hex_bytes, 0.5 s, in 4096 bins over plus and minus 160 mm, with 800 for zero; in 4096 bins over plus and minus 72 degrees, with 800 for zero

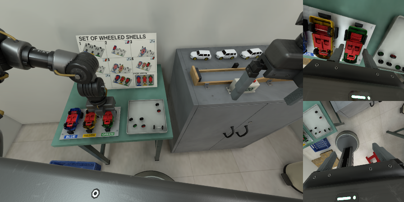R 254 234 180, 0 100 0, 99 0 -12, 110. L -217 564 318, 0 100 0, 100 0 7, 58. Camera 618, 0 81 58, 100 0 0

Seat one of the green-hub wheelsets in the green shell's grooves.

8008008008008008000006F4BFA69080080784A799
